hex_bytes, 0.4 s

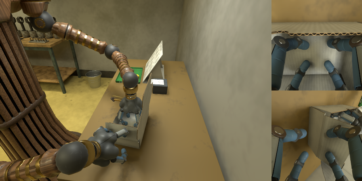R -89 556 425, 29 67 68, 71 -63 31, 74, tips 0 -47 179, 46 0 179, 0 47 179, -46 0 179. L -26 641 647, 1 100 2, -51 -1 86, 67, tips 0 47 176, 39 1 175, 0 -39 175, -42 0 176. Base. Camera 659, 0 55 84, 100 1 0

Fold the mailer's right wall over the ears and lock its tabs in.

8749259A37ED65A9979E78008008008008008008008008008008008007FE8047FF800800800A52800800800800800800800800800800800800800800800
